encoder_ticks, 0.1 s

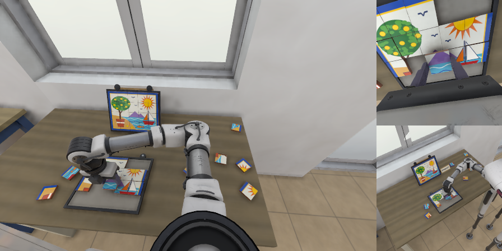R joints -7 77 -89 118 -102 97 112, 412 396 51, 1 0 -100, 20 -98 0, 54. Torso joints 640. Base. Camera 248 21 634, 68 18 -71, 26 -97 0
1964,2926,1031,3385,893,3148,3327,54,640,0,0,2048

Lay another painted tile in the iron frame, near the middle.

1936,2921,1028,3368,885,3143,3350,45,640,0,0,2048
